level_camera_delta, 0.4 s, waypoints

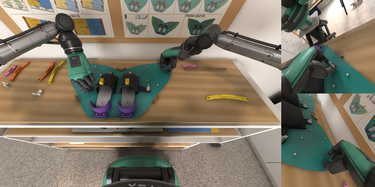R 125 356 391, -1 100 0, -70 0 71, 2, tips 16 35 123, 16 60 124, 7 44 73, -10 41 65, -21 39 58. L -232 347 275, 1 100 1, -30 0 95, 1, tips 26 -36 124, 16 -59 125, 7 -45 62, -10 -43 56, -22 -42 51. Base. Head 0 43. Camera 386, 0 82 57, 100 0 0

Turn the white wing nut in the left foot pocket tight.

R501507498499500499506t499496501i499503501m500500500r500500499l500500500 L499500499500500500499t491481493i503516494m500500500r500500500l501500500 B500500500 E500499
